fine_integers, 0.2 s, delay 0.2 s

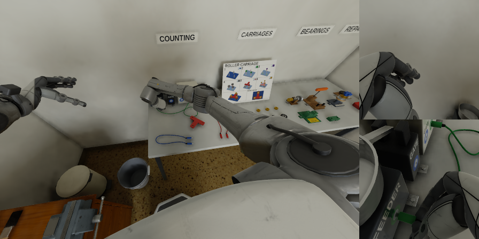R 789 -111 37, 55 25 -79, -20 -88 -42, 0, tips 18 40 122, 19 60 124, 7 47 77, -11 44 68. L 617 199 388, 36 -69 -63, -93 -27 -24, 104, tips 9 10 133, 25 -112 135, 7 -113 135, -11 -113 131. Base. Camera 127 -27 677, 58 -24 -78, -37 -93 0
78893,-11103,3695,-26362,4463,-7519,0,1787,3982,12245,1904,6027,12379,729,4672,7652,-1091,4353,6806,61683,19928,38767,19647,-16612,11395,10370,877,987,13310,2491,-11248,13484,651,-11253,13532,-1136,-11320,13130,0,0,0

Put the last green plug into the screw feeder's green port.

79529,-11208,3686,-26367,4452,-7519,0,1890,5092,11837,2065,4937,11886,728,4695,7269,-1094,4474,6509,61662,19951,38775,19651,-16624,11401,10370,878,987,13311,2493,-11248,13484,651,-11251,13532,-1136,-11320,13130,2,-1,-1
